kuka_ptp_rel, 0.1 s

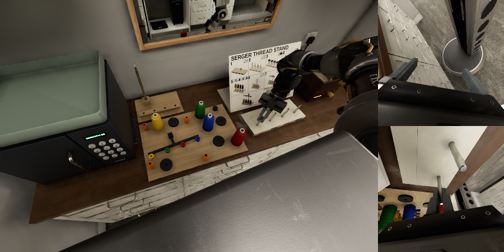R joints 80 60 -120 65 -64 39 -24, 402 -527 981, -24 44 -87, -88 -48 0, 9. L joints -32 39 -7 124 -72 -20 134, 123 201 910, -9 -66 -75, -57 65 -51, 110. Torso joints 939. Base. Head -22 57. Camera 115 -26 1621, 50 -20 -84, -37 -93 0

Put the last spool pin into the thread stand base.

R: PTP_REL {A1 -0.49, A2 -0.32, A3 -0.02, A4 -0.55, A5 0.36, A6 0.21, A7 -0.09}
R: GRIP(0.1)
